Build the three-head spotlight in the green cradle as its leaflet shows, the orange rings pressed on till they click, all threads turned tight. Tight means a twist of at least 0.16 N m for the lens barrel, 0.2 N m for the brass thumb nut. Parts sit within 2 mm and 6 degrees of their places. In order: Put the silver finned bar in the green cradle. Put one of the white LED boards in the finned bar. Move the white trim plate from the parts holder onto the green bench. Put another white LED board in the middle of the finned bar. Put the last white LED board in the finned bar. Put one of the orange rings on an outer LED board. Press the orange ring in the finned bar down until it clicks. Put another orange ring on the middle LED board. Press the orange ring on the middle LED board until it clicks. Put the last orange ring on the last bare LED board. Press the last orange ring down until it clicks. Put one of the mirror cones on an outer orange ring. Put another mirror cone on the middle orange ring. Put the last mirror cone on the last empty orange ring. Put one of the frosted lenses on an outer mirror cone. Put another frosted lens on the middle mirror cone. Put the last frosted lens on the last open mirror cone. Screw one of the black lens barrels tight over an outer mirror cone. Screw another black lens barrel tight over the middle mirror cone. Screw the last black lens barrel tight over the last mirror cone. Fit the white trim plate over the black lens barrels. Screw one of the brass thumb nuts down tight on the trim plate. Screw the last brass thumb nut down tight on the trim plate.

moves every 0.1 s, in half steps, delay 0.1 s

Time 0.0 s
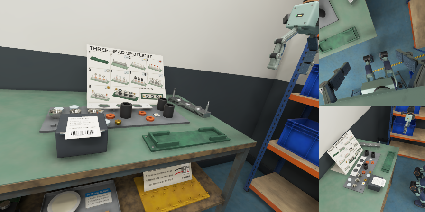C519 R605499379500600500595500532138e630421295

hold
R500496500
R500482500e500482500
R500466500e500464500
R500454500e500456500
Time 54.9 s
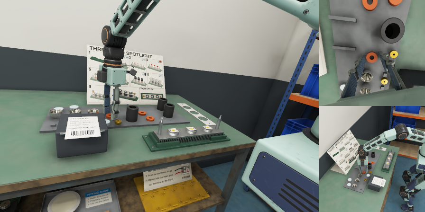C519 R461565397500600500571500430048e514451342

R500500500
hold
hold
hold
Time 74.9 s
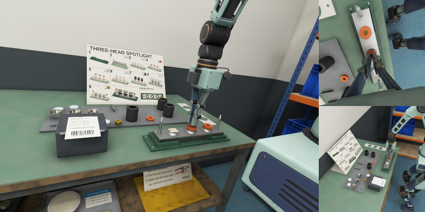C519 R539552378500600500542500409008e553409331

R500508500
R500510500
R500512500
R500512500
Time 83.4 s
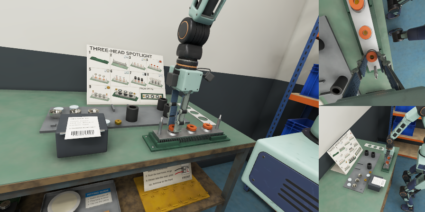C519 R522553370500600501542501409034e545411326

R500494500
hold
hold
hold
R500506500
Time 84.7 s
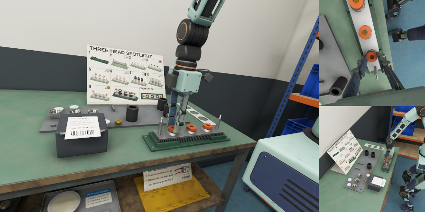C519 R522555370500600500542500409034e544412327

hold
hold
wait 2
R500488500
R500480500
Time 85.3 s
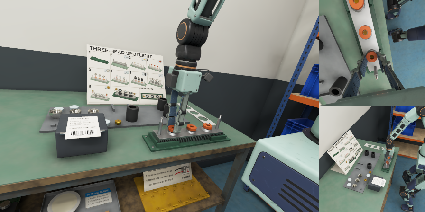C519 R522555370501600500542500409034e544412327

R500484500
hold
R500500500
hold
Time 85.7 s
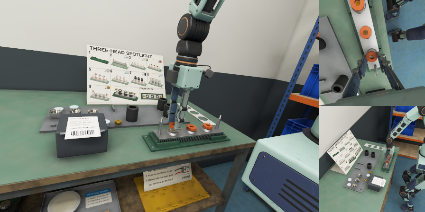C519 R522552370501600500542500409034e546410325

hold
R500504500
R501510501500498500500
R501512501
R501512499
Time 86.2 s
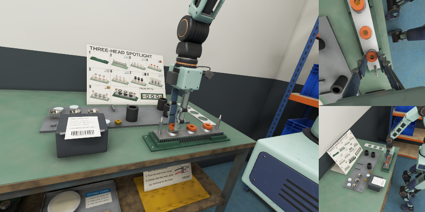C519 R522553370501600500543500410034e546411326

R501510499
R500510500
R500512500
R500500500
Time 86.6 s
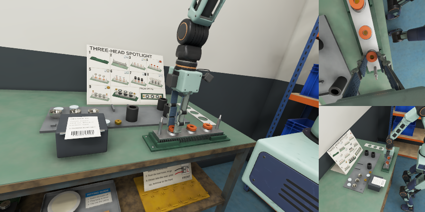C519 R522555370500600500543500410034e544412327

hold
hold
hold
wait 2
R501488501
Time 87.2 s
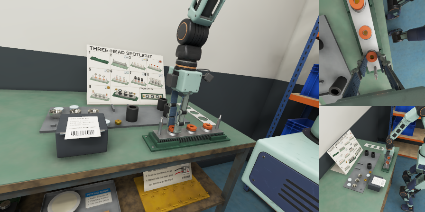C519 R522555370501600500543500410034e545412327

R501480501
R501484499
hold
hold
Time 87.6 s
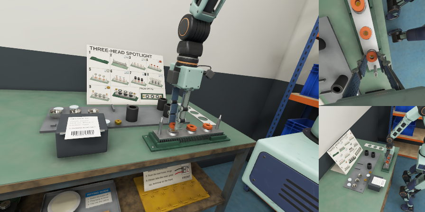C519 R522552370500600500543500410034e546410325

hold
R499502501
R499508501
R497510500
R497512500501502501500
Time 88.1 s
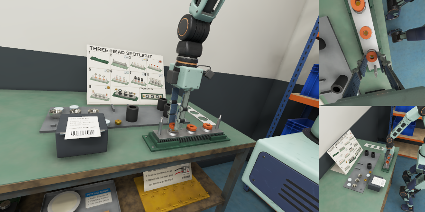C519 R522553370501600500543500410034e546411326

R499512499
R500512500
R499510501
R500500500
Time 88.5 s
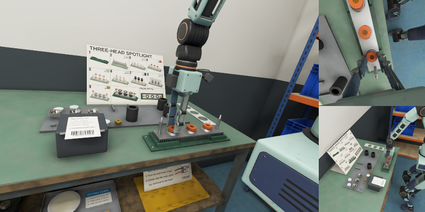C519 R522555370500600501542500409034e544412327

hold
hold
hold
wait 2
R499490501
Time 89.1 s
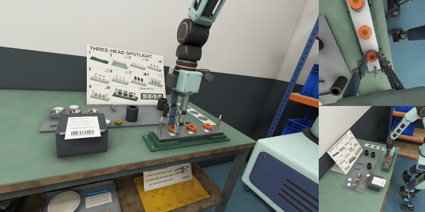C519 R522555370500600501542501409034e545412327

R499480501
R500482500
hold
hold
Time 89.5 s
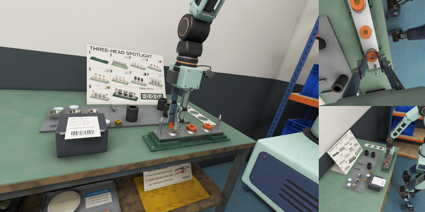C519 R522552370500600501543501409034e546410325

hold
R500502500
R501508501
R503512503
R503512500
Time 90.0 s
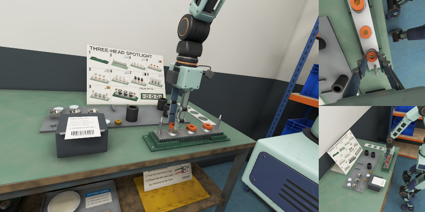C519 R522553370500600501542501409034e546411326

R501510499497498500500
R501510499
R501512501500500500500
R500500500500500500500
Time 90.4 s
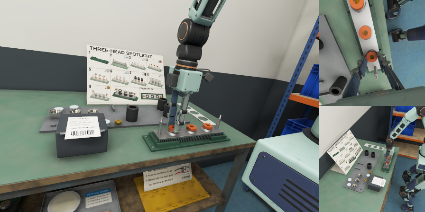C519 R522555370500600500543500410034e545412328

R501500501500500500500
R501500501
hold
hold
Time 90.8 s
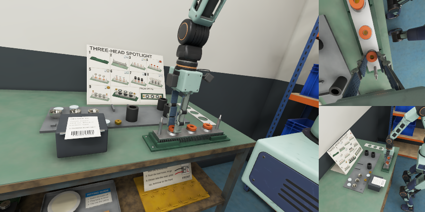C519 R522555370500600500543500410034e545412328

hold
R501488501
R501480501
R500484500
R500494500501500499500
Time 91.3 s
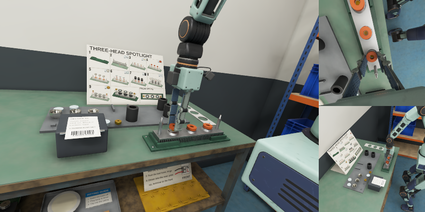C519 R522553370500600500543500410034e546411326

hold
hold
R500502500
R496506498
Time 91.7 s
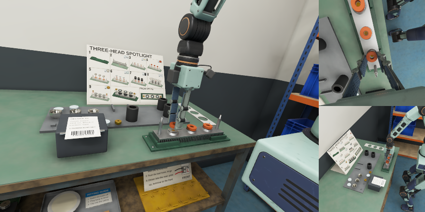C519 R522552370500600500543500410034e547410325

R494508497
R496510498
R499510499
R500512500
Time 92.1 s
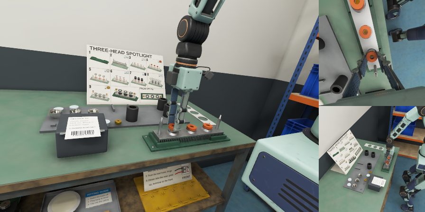C519 R522553370500600500543500410034e545411326

R500512500
R500500500
hold
hold
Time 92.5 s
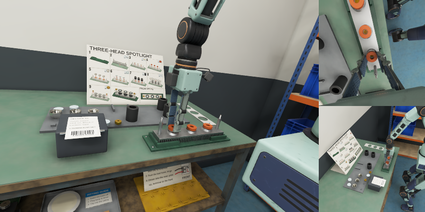C519 R521554370500600500543500410034e545411326

hold
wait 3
R503502500501502499500
R504504502
R503508500
